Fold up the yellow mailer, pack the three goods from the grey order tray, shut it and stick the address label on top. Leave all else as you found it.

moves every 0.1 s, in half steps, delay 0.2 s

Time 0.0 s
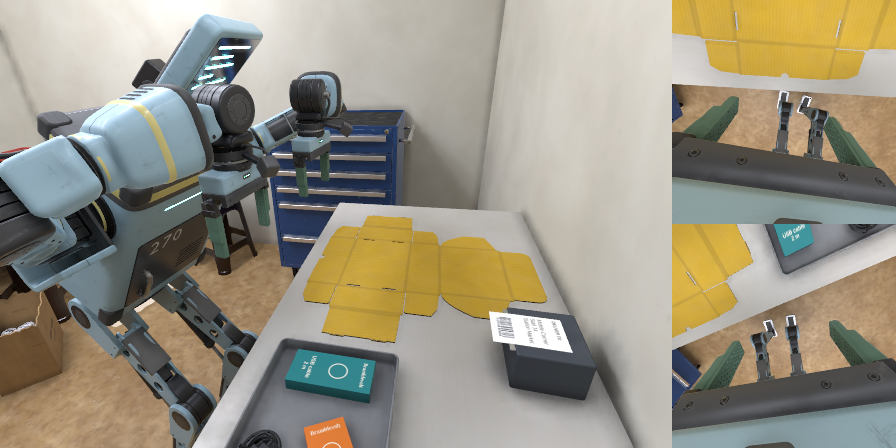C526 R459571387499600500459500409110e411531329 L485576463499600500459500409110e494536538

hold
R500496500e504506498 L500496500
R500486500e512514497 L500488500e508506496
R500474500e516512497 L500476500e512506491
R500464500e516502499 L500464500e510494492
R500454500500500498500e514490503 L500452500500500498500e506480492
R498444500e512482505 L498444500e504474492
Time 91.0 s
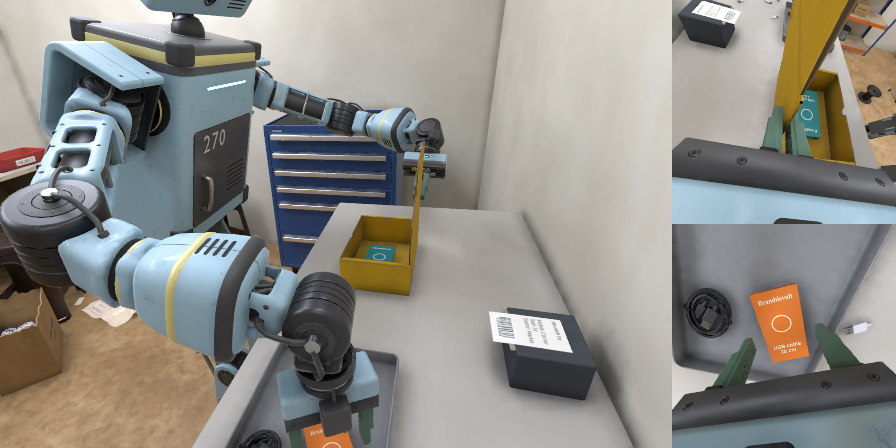C526 R493619322499600500596501527077e422542341 L550586463471553421406497533006e506551555

R503526501
R500514500500500500480
hold
hold
hold
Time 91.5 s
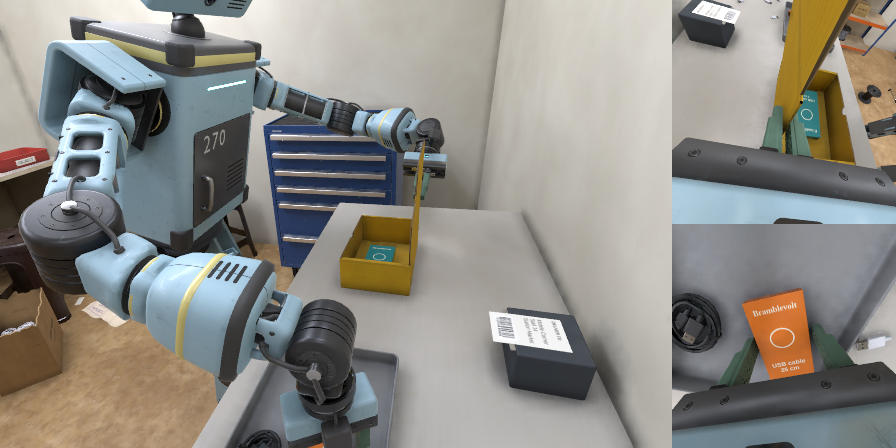C526 R493625322500600500596500527060e423545343 L550586463471553421406497533006e506551555

R500490500
R500446500500500500496
R500396500
R502372510500506500500
R504378528501512502500e485452484
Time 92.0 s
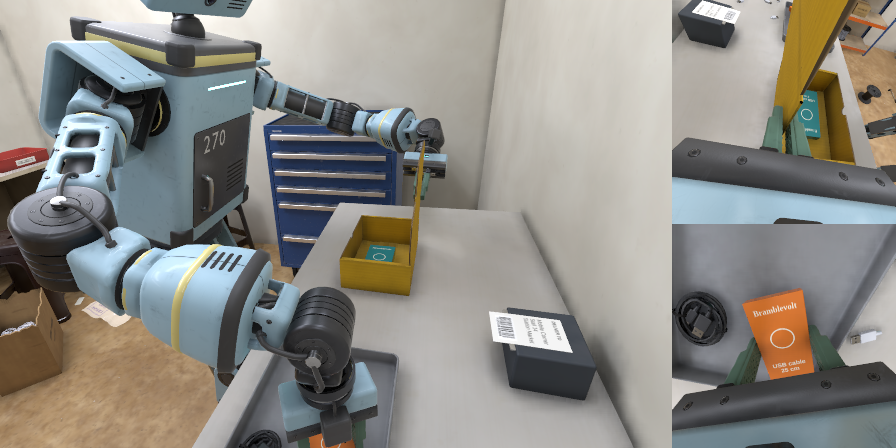C526 R493618322500600500596500527059e422543342 L550586463471553421406497533006e506551555

R513410563501518502500e497466493
R520446599501522502500
R524476621500522500500
R526494627502522499500
R527502629503522501500
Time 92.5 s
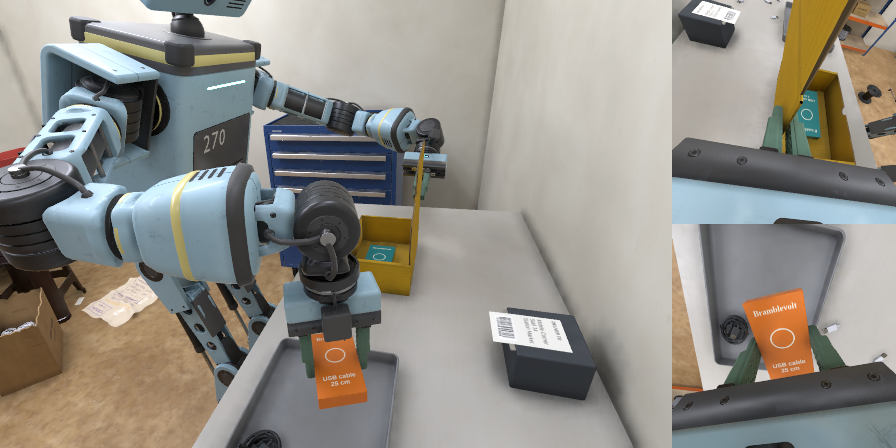C526 R497594338500600499599500513059e419533338 L550586463471553421406497533006e506550555

R529500628501522502500
R529500628500522500500e559516527
R529500628500522500500
R527500629502522499500
R529498628502522499500
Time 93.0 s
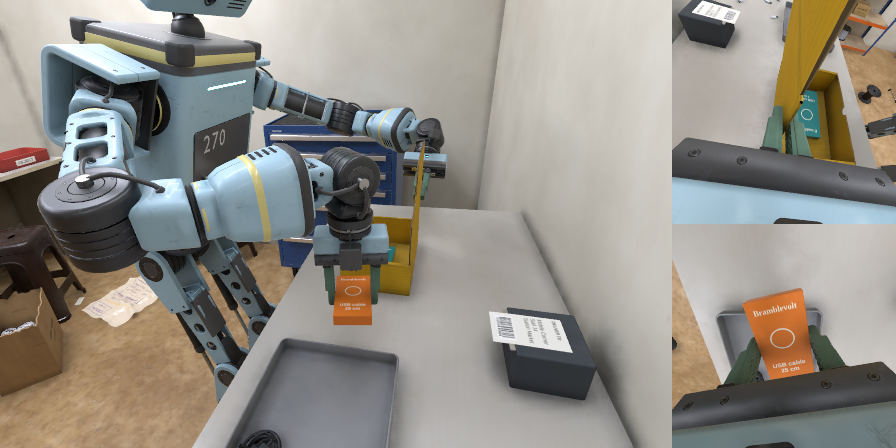C526 R505594376500600499600500490059e435539345 L550586463471553421406497533006e506551555

R528500626502522499500
R528500626500520500500
R528500626500512500500e574512571
R528500626e572508578
R528504626e568508585
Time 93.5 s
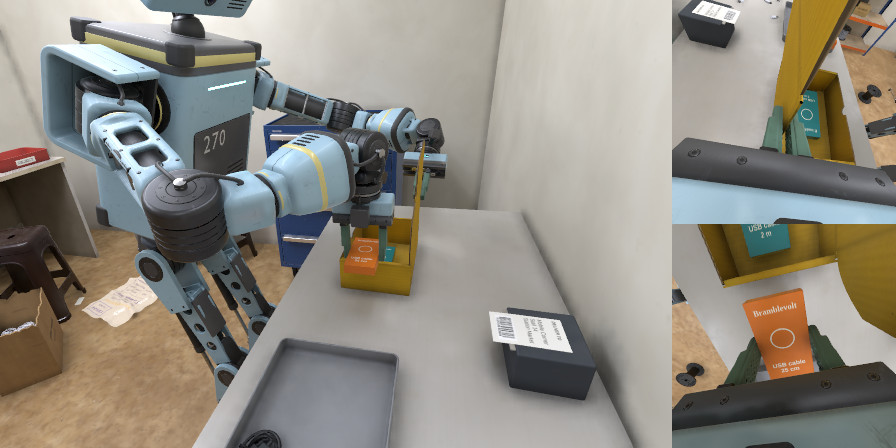C526 R513594411500600500596500473059e454545361 L550586463471553421406497533006e506551555

R528512626
R533526622
R534536609
R521528567
R508510522502500499500
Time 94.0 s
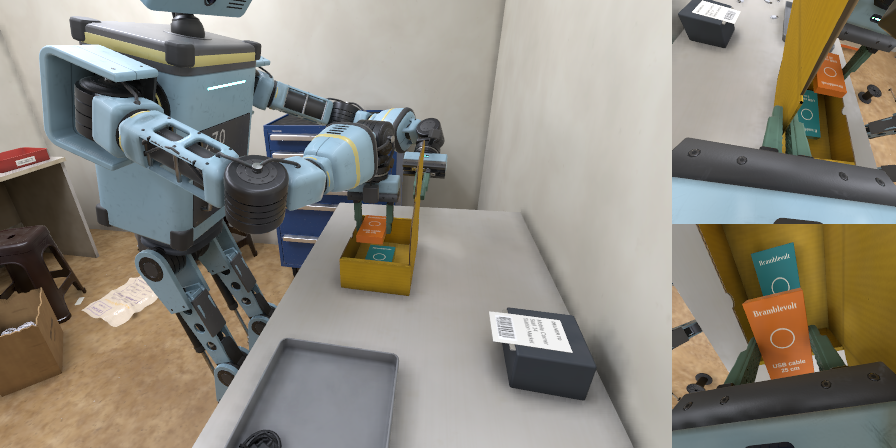C526 R521599443500600499596500473059e470548386 L550586463471554421406497533006e506550555

hold
hold
hold
hold
R502534499
R504566499
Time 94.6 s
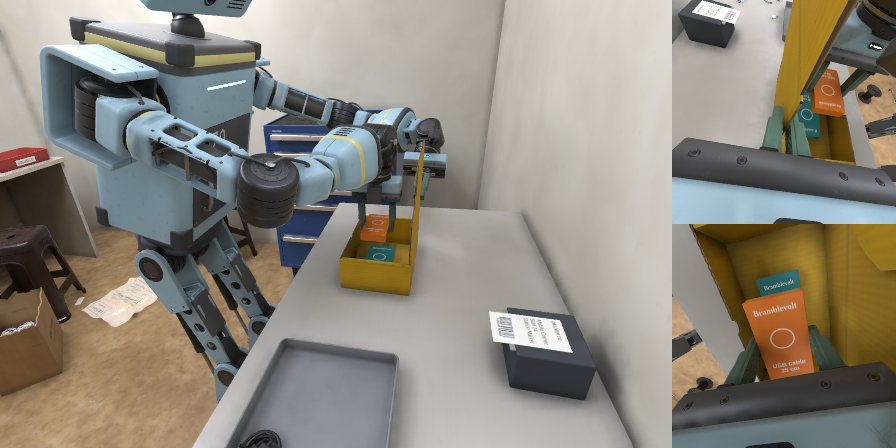C526 R522600446500600500596500473059e471549389 L550586463471554421406497533006e506550555

R502578499
R504566500
R504554500
R503540501500500500514
R502522499
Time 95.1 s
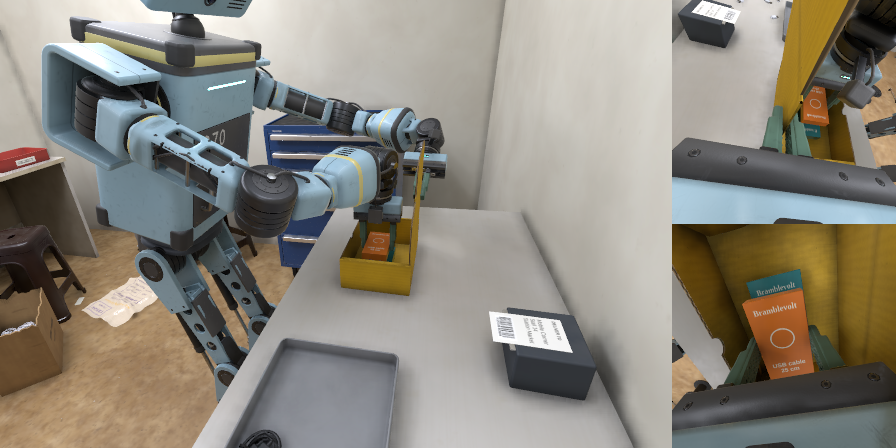C526 R522616446500600500596500473059e468556392 L550586463471554421406497533006e506551555

hold
hold
R498490501
R495444498e508474482
R490398491e511454468
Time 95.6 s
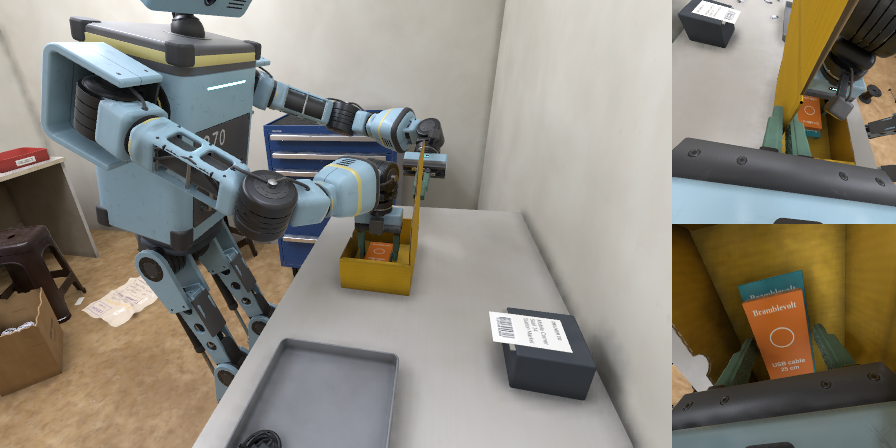C526 R523620446500600500596500473073e468557393 L550586463471554421406497533006e506550555

R478386463
R465406434
R456446405
R449482387
R445502375
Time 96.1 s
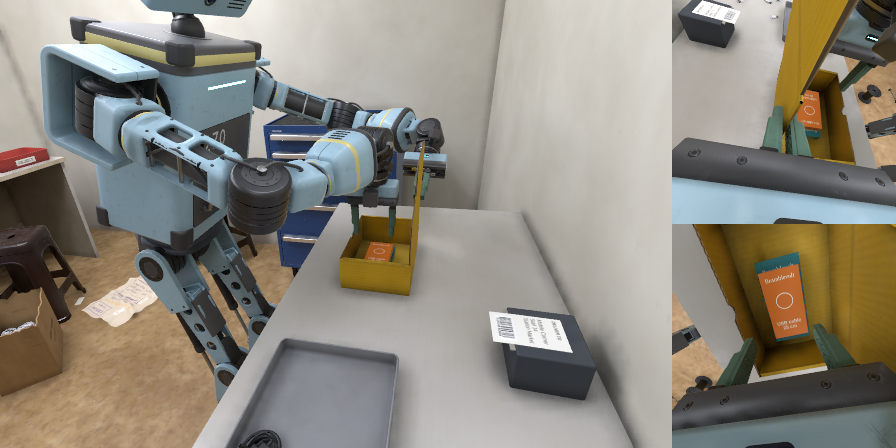C526 R517596437500600500596500473073e465547376 L550586463471553421406497533006e506551555

R445506375498504501519
R447506381498520501500e415486416
R449506387500538500500
R452504390500552500500
R453506392501560502500
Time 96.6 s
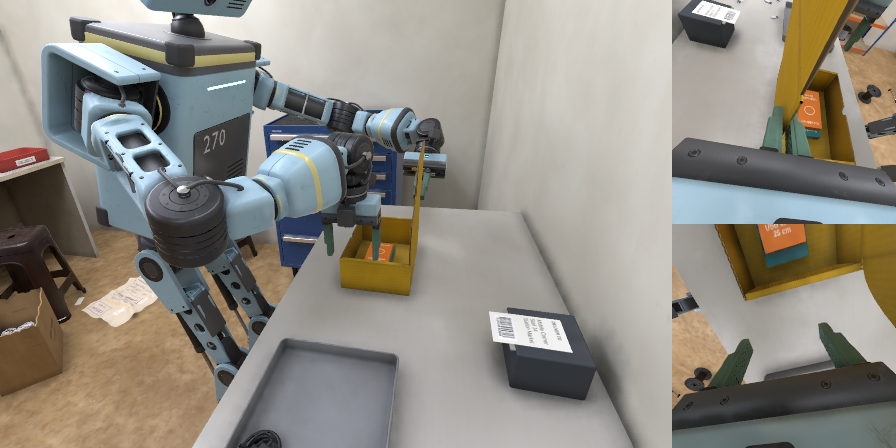C526 R503596405500600500593500464092e442545352 L550586463471553421406497533006e506550555

R453506392501562502500
R453506392500562500500
R451506392500562500500
R453504392500562500500
R453504392501562502500
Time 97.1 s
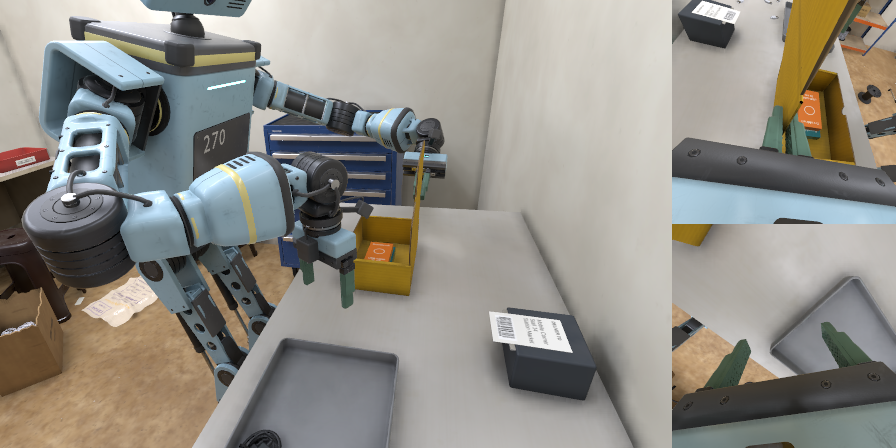C526 R491598378500600500565500424092e423542342 L550586463471553421406497533006e506550555

R454506394501562502500
R454506394500562500500
R454506394500562500500
R454512394500564500500
R456526399500560500500
